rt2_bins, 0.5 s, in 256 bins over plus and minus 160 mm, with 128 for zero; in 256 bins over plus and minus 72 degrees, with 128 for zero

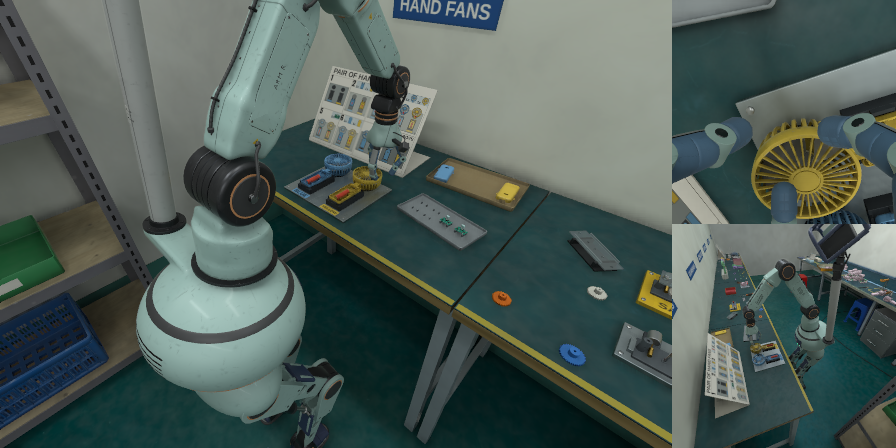R 440 17 83, 1 1 -100, -65 76 0, 48, tips 0 -31 147, 28 16 147, -29 17 147. Base. Camera -263 -483 572, 56 54 -63, 70 -72 0

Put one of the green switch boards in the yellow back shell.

0 128 98 128 131 126 55 232 128 135 127 121 124 126 135 124 126 128 128 128
